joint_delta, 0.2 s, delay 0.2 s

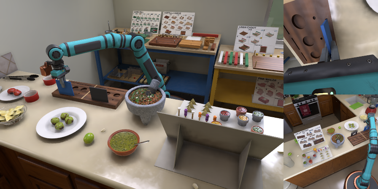R joints 14 19 70 0 91 54, 822 -196 101, 0 0 -100, 93 37 0, 5. Base. Camera 1301 983 738, -60 -59 -54, -68 73 -5

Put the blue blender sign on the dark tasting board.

R500498512500489500495 B500500500
